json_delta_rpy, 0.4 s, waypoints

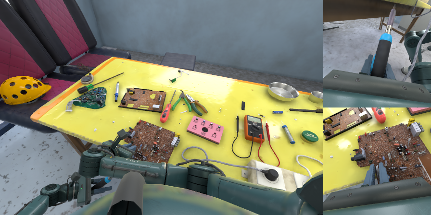R 433 55 626, 56 -42 -71, -59 -80 1, 13. L 364 181 463, 16 -90 -41, -99 -16 -2, 27. Base. Head -10 45. Camera 109 -14 1165, 70 -12 -71, -17 -98 0

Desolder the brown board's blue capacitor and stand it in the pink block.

{"right": {"position": {"x": -0.1, "y": 0.2, "z": 22.5}}, "left": {"position": {"x": -19.4, "y": -10.3, "z": 3.3}, "rotation": {"roll": 0.1, "pitch": -0.2, "yaw": -0.2}, "grip": 0.00}, "base": {"forward": 0.1, "left": 0.2, "turn_left": 0.0}}
